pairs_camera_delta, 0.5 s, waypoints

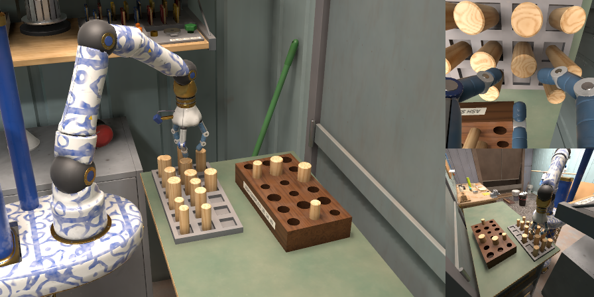R -108 -1 1787, 2 88 47, 22 -47 86, 49, tips 0 -33 147, 28 16 146, -28 16 147. Base. Camera 989, 0 -88 -48

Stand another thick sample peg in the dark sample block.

position x=-9 y=+6 z=+6 rotation rx=+0.1 ry=+0.1 rz=+0.7 grip=-1 thumb thumb_x=+0 thumb_y=+0 thumb_z=+0 index index_x=+0 index_y=+0 index_z=+0 middle middle_x=+0 middle_y=+0 middle_z=+0
